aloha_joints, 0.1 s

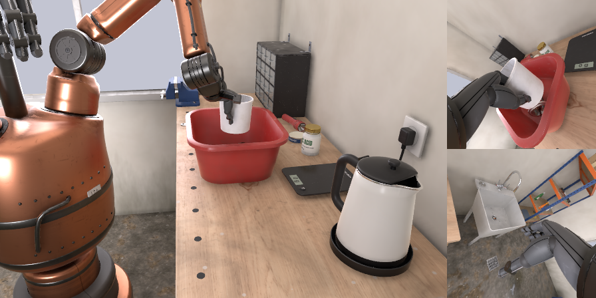R joints -47 8 -28 102 -44 51 50, 476 -144 507, 0 0 -100, 97 -24 0, 81, tips 13 -10 103, 18 89 104, 3 90 105, -11 90 102. L joints 32 34 25 118 -87 82 154, 384 389 231, -4 19 -98, 21 -96 -20, 0, tips 14 -36 104, 18 -45 106, 5 -45 105, -10 -51 101. Torso joints 300. Camera 915 -321 563, -56 71 -43, 79 62 -1
[0.552, 0.601, 0.429, 2.068, -1.517, 1.436, 2.695, 0.00, 0.014, -0.036, 0.104, 0.018, -0.045, 0.106, 0.005, -0.045, 0.105, -0.010, -0.051, 0.101, -0.821, 0.132, -0.482, 1.777, -0.762, 0.894, 0.873, 1.00, 0.013, -0.010, 0.103, 0.018, 0.089, 0.104, 0.003, 0.090, 0.105, -0.011, 0.090, 0.102, 0.300]

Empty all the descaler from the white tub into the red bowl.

[0.617, 0.536, 0.402, 2.104, -1.501, 1.396, 2.696, 0.00, 0.017, -0.069, 0.084, 0.015, -0.022, 0.094, 0.004, -0.035, 0.099, -0.011, -0.048, 0.100, -0.821, 0.131, -0.482, 1.777, -0.763, 0.893, 0.873, 1.00, 0.013, -0.010, 0.103, 0.018, 0.089, 0.104, 0.003, 0.090, 0.105, -0.011, 0.090, 0.102, 0.300]
